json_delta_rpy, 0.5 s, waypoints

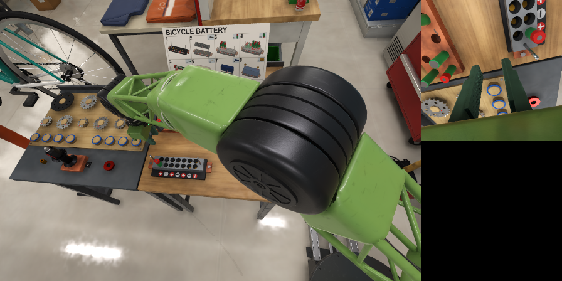R 1050 186 104, 0 0 -100, -64 77 0, 30. Camera 595 225 727, 41 -25 -88, -69 -71 -12

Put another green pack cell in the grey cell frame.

{"arm": {"position": {"x": 85.4, "y": -66.9, "z": -25.7}}}
